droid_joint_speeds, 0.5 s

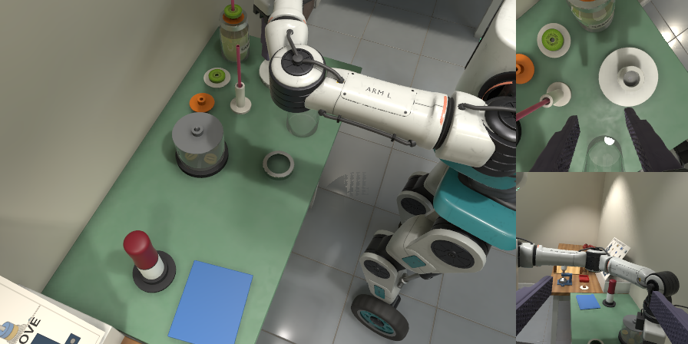R joints 49 35 1 114 -59 84 -20, 372 -109 473, 0 99 -13, 100 0 -1, 128. L joints 89 18 -82 76 -96 96 43, 538 75 164, 6 1 -100, -27 -96 -2, 60. Torso joints 382. Base. Camera 125 742 897, 30 -42 -86, -82 -58 0

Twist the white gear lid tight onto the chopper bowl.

[0.00, 0.00, 0.00, 0.00, 0.00, 0.00, 0.00, 0.00, -0.02, -0.52, -0.05, -0.78, 0.02, -0.04, -0.52, 0.53, 0.000, 0.000, 0.000, 0.000]
